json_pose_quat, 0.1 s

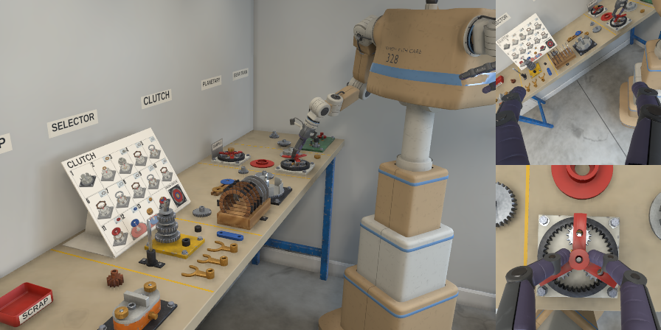R 245 -429 928, 27 -33 -91, -78 -63 0, 19, tips 0 -17 145, 0 19 146. L 247 386 1342, 36 -77 -53, -92 -21 -32, 126, tips 0 75 146, 0 -74 147. Base. Camera 1275 1130 1511, -43 -84 -32, -89 46 0
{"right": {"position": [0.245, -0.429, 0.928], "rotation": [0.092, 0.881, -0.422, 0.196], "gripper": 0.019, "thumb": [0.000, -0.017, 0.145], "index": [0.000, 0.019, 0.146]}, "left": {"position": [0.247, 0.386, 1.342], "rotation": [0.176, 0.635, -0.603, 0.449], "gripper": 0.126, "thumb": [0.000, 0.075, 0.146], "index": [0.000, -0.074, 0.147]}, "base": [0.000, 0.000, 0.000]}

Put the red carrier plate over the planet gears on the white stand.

{"right": {"position": [0.245, -0.429, 0.922], "gripper": 0.004, "thumb": [0.000, -0.006, 0.141], "index": [0.000, -0.001, 0.138]}}
